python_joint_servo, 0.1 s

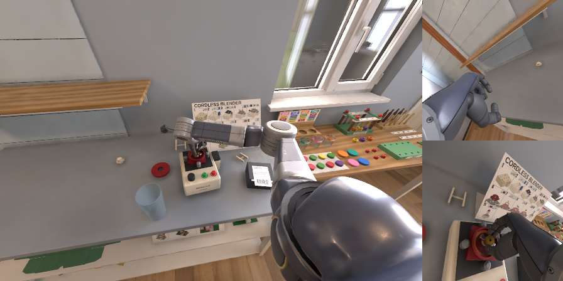R joints 40 82 -91 82 45 -89 92, 595 -274 151, 1 0 -100, 65 -76 0, 21, tips 13 28 124, 24 64 125, 6 63 125, -10 42 56, -22 42 51. L joints 69 66 -47 121 50 -91 29, 482 319 333, 33 3 -94, -94 -8 -34, 15, tips 17 -25 106, 17 -68 108, 6 -44 74, -10 -40 66, -21 -39 59. Torso joints 604. Base. Head -33 39. Camera 106 -46 655, 65 -42 -64, -54 -84 0
right.servo_j([0.692, 1.440, -1.581, 1.427, 0.791, -1.558, 1.611])
right.gripper.move(0.021)
right.move_thumb(0.013, 0.028, 0.124)
right.move_index(0.024, 0.064, 0.125)
right.move_middle(0.006, 0.063, 0.125)
right.move_ring(-0.010, 0.042, 0.056)
right.move_little(-0.022, 0.042, 0.051)
left.servo_j([1.199, 1.144, -0.825, 2.110, 0.869, -1.588, 0.500])
left.gripper.move(0.015)
left.move_thumb(0.017, -0.025, 0.106)
left.move_index(0.017, -0.068, 0.108)
left.move_middle(0.006, -0.044, 0.074)
left.move_ring(-0.010, -0.040, 0.066)
left.move_little(-0.021, -0.039, 0.059)
torso.move(0.604)
base.move(0.000, 0.000, 0.000)
head.move(-0.573, 0.689)

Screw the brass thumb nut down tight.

right.servo_j([0.838, 1.451, -1.592, 1.524, 0.849, -1.301, 1.247])
right.gripper.move(0.028)
right.move_thumb(0.013, 0.024, 0.124)
right.move_index(0.024, 0.069, 0.125)
right.move_middle(0.006, 0.068, 0.125)
right.move_ring(-0.010, 0.041, 0.056)
right.move_little(-0.022, 0.042, 0.052)
left.servo_j([1.198, 1.149, -0.821, 2.110, 0.873, -1.592, 0.502])
left.move_index(0.017, -0.068, 0.107)
left.move_little(-0.021, -0.039, 0.058)
torso.move(0.602)
